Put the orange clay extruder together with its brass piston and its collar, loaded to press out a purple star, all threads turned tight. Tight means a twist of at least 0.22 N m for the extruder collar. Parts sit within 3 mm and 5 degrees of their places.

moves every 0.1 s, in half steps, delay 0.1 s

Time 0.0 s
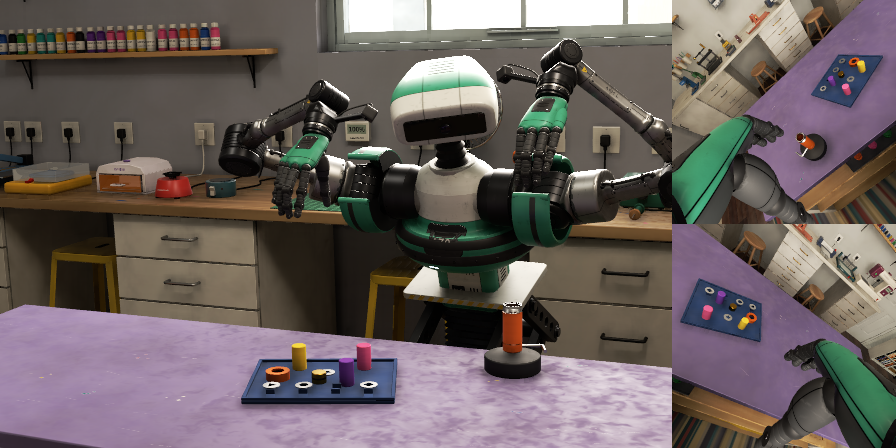C511 R486587730501600500450500414096t515488623i521606624m504606625r487607622l472604602e447570813 L584570696501600500551500586096t515512623i521394624m504394625r487393622l472396602e662577722

hold
B502498503
B508492510
B516485518
B524479526
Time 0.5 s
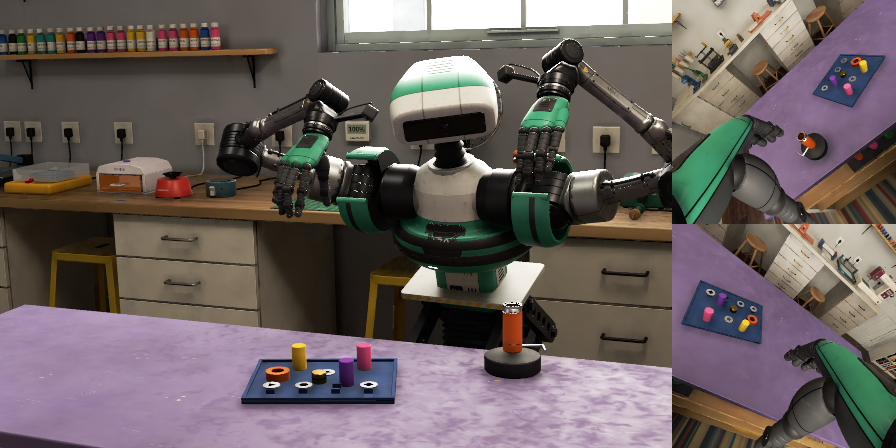C511 R486586728500600499451500413096t515488623i521606624m504606625r487607622l472604602e445570811 L585570696500600500550500587096t515512623i521394624m504394625r487393622l472396602e661577723

B530474533
B534470538
B536469540
B535469540
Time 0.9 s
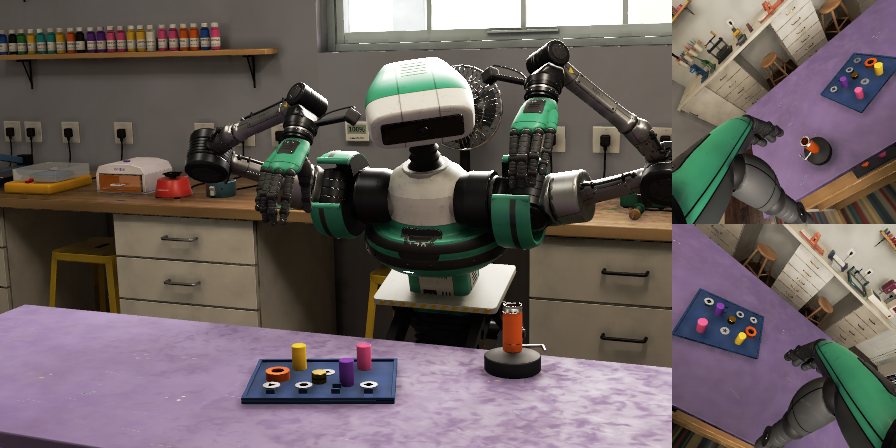C511 R477587713501600500461500408096t515488623i521606624m504606625r487607622l472604602e431570793 L579570691501600500540500591096t515512623i521394624m504394625r487393622l472396602e654577726

B532471537
B527475532
B521481524
B514488515
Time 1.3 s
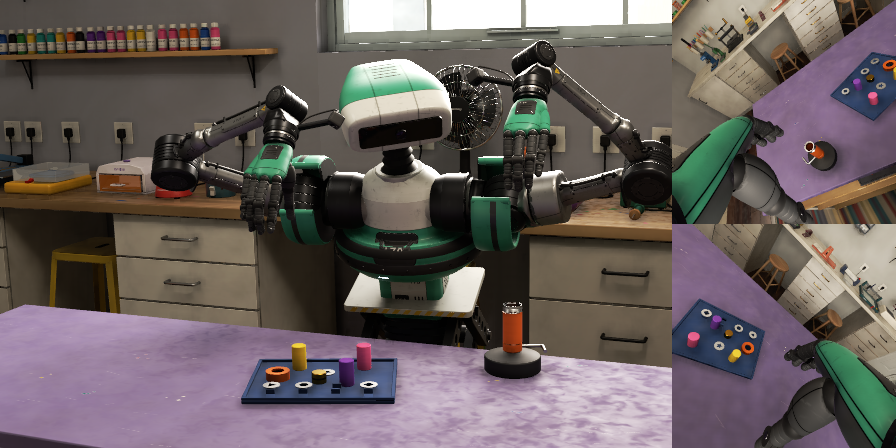C511 R472587698501600500470501405096t515488623i521606624m504606625r487607622l472604602e417570772 L575570686501600500531499595096t515512623i521394624m504394625r487393622l472396602e646577729

hold
hold
R483510493
hold
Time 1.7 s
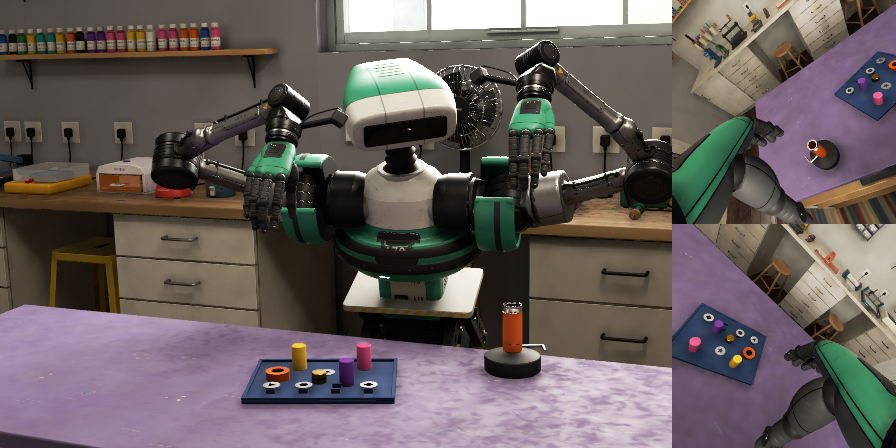C511 R473586695500600500472500404096t515488623i521606624m504606625r487607622l472604602e413571767 L577570686500600500529500596096t515512623i521394624m504394625r487393622l472396602e644576729

hold
hold
hold
hold
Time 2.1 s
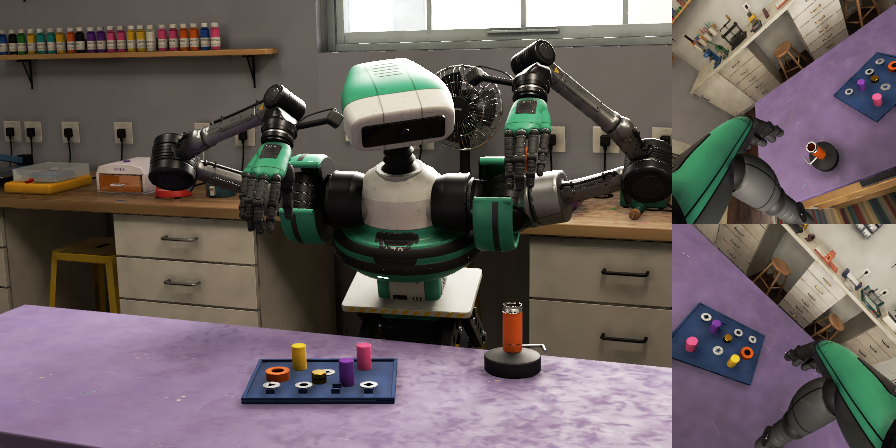C511 R472586695501600500472500404096t515488623i521606624m504606625r487607622l472604602e412571767 L576569686500600500529500596096t515512623i521394624m504394625r487393622l472396602e643575728

hold
hold
L497502500
Lr500503501
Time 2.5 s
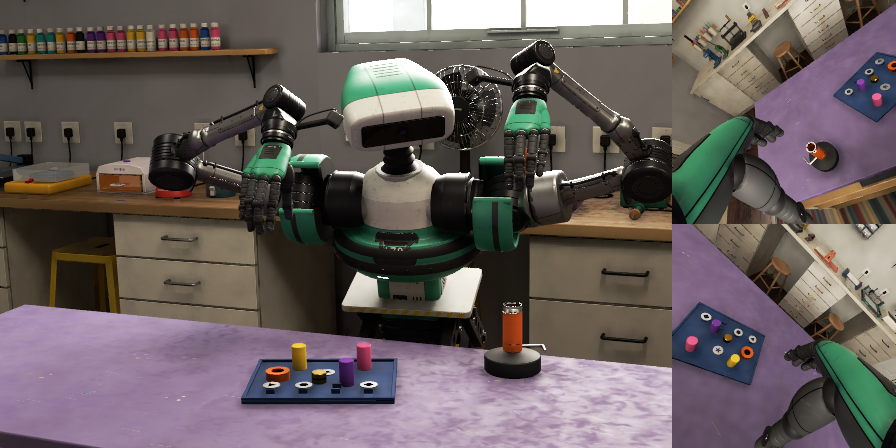C511 R472586695501600500472500404096t515488623i521606624m504606625r487607622l472604602e412571768 L576570686501600500529500596096t515512623i521394624m504394625r487393622l472396602e643575728

Li501500500m501500500r500525500l501510505
R496504498 Li502500500m502500500r501555484l504540505
Lr502560458l507562484
Li502500500r502539446l506553457
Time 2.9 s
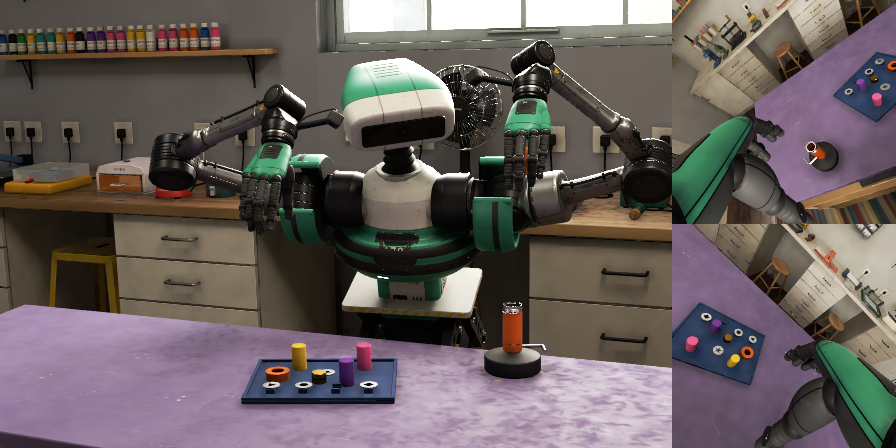C511 R472586695501600500472500404096t515488623i521606624m504606625r487607622l472604602e413571768 L576570686501600500529500596096t515512623i522395624m505394625r488434615l474421610e643575728

Lr501514461l503526455
Ll500503472
Lr501500495l500500493
R494504499 L495502496t500497501i500506501m500503500l501499496
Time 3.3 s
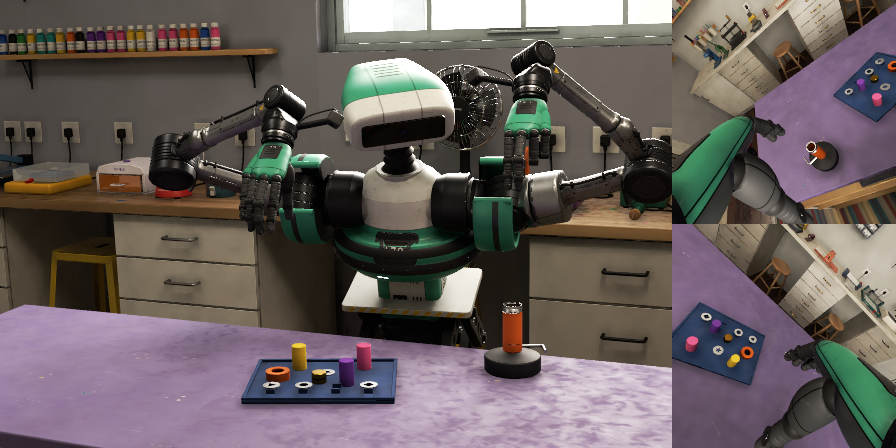C511 R472586695501600500472500404096t515488623i521606624m504606625r487607622l472604602e413571768 L576570686500600500529500596096t515512623i524395624m506394625r489460568l478461562e643575728

R488502504 L489506495t500491501i500512501m500509500
R477502509500502500500 L480510492500502500500t500489501i500514501m500512500
R460504516500504500500 L462520485500506500500t500489500i500512500m500512500e500514493
R443504523500508500500 L442530477500512500500t500489500i500511500m500512500
